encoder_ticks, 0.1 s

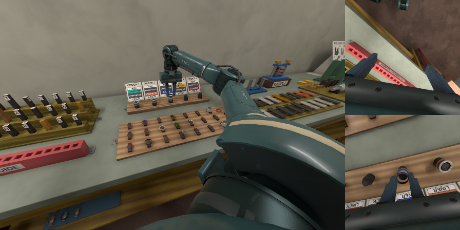R joints 99 62 -84 63 -93 104 -148, 505 -506 53, 0 0 -100, 51 86 0, 27. L joints 142 37 -116 91 130 -98 47, 427 196 207, 0 0 -100, 0 100 0, 110. Torso joints 333. Base. Head -48 35. Camera 89 -65 332, 55 -60 -57, -74 -67 0
3171,2748,1094,2764,994,3230,361,27,3666,2471,723,3085,3524,932,2586,110,333,0,0,2048,1507,2447

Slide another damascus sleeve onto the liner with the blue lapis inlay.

3168,2750,1094,2766,994,3227,362,24,3666,2471,723,3085,3524,932,2586,110,333,0,0,2048,1508,2446
